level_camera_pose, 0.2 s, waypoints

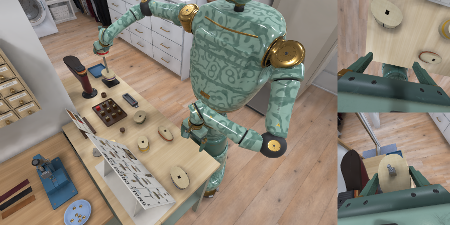R -459 644 1169, -47 70 53, 75 0 66, 80. L 111 762 510, -4 100 -4, -67 0 74, 110. Base. Camera 1722, 0 74 68, 100 0 0
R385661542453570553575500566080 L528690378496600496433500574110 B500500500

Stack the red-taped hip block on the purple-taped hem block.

R386686542454570554576500565071
